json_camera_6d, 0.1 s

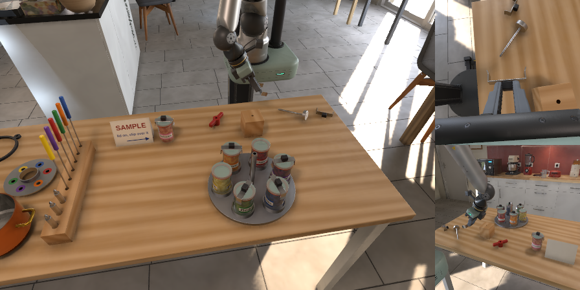R 147 -222 983, 55 56 61, 9 69 -72, 17. Base. Camera 667, -2 -71 -70
{"arm": {"position": [0.147, -0.222, 0.983], "rotation": [0.828, -0.451, -0.333, 0.089, 0.692, -0.716], "gripper": 0.017}, "base": [0.000, 0.000, 0.000]}

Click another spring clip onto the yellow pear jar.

{"arm": {"position": [0.143, -0.237, 0.948], "rotation": [0.879, -0.451, -0.154, 0.226, 0.680, -0.698], "gripper": 0.008}, "base": [0.000, 0.000, 0.000]}
